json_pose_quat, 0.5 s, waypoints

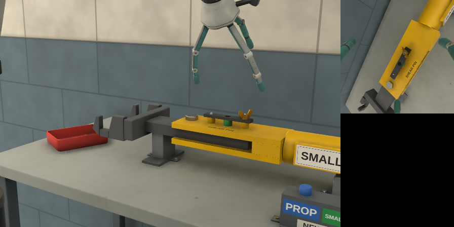R 578 -223 285, 56 -3 -83, -83 4 -56, 175, tips 0 -97 199, 83 48 200, -83 48 200. Base. Camera -342 -616 420, 82 52 -24, 53 -85 1
{"arm": {"position": [0.578, -0.223, 0.285], "rotation": [0.203, -0.660, 0.691, -0.213], "gripper": 0.175, "thumb": [0.000, -0.097, 0.199], "index": [0.083, 0.048, 0.200], "middle": [-0.083, 0.048, 0.200]}, "base": [0.000, 0.000, 0.000]}

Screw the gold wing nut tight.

{"done": true}
